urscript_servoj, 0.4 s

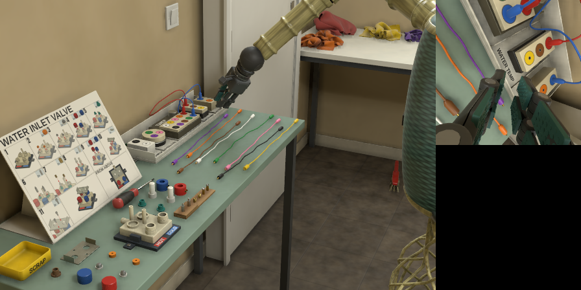R joints 119 39 25 91 67 31 23, 920 -433 86, 56 -17 -81, 56 -64 52, 20. Torso joints 687. Base. Camera -23 1583 906, 39 -82 -41, -90 -43 0
servoj([2.0695, 0.6802, 0.4405, 1.5891, 1.1624, 0.5425, 0.4046])
rq_move(209)
set_torso([0.687])
set_base([0.000, 0.000, 0.0000])

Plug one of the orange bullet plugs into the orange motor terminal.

servoj([2.0390, 0.7207, 0.5069, 1.4684, 1.6853, 0.6340, -0.4047])
set_base([0.000, 0.000, 0.0001])
